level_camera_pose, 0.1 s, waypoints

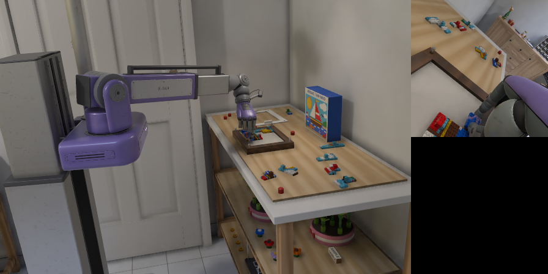R 148 523 1509, -2 100 -3, 14 -3 -99, 0, tips 16 39 122, 16 62 122, 7 34 79, -8 30 71, -17 31 63. Base. Camera 582, -3 33 95, 100 8 0
R537631627498600497514497401000t500500500i500500500m500500500r500500500l500500500 B500500500

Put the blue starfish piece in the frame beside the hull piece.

R536633627498600496514496401000t501504499i500496499r500500498l501501501
